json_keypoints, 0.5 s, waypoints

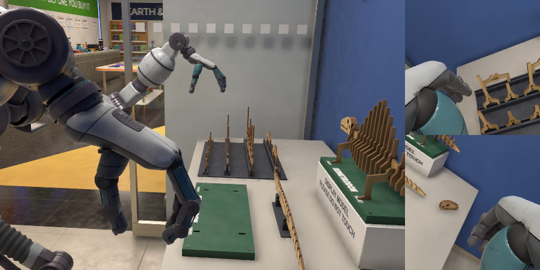R 651 -519 249, 0 -1 -100, 100 0 0, 50, tips 22 23 153, 30 93 155, 6 94 154. L 670 610 267, 7 -16 -99, -99 -16 -4, 119, tips 21 14 152, 30 -130 154, 6 -130 154. Base. Camera 754 -917 489, -6 96 -28, 100 7 1
{"right": {"points": [651.4, -517.4, 368.6, 616.4, -518.8, 248.6, 686.6, -518.6, 248.6], "thumb": [21.5, 22.9, 152.9], "index": [29.7, 93.4, 154.7], "middle": [6.0, 93.6, 154.0]}, "left": {"points": [661.9, 629.1, 385.2, 601.6, 599.1, 264.0, 738.7, 621.4, 270.0], "thumb": [21.4, 13.6, 151.9], "index": [29.9, -129.6, 153.6], "middle": [5.8, -130.1, 154.5]}, "base": [0.0, 0.0, 0.000]}

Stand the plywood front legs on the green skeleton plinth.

{"right": {"points": [651.6, -517.7, 368.7, 616.6, -518.9, 248.7, 686.8, -518.7, 248.7], "thumb": [21.7, 22.7, 152.9], "index": [29.6, 93.5, 154.7], "middle": [6.0, 93.7, 154.0]}, "left": {"points": [821.1, 507.7, 351.8, 755.2, 476.8, 233.8, 893.8, 486.2, 235.7], "thumb": [21.4, 13.5, 151.9]}, "base": [0.2, -0.1, 0.000]}
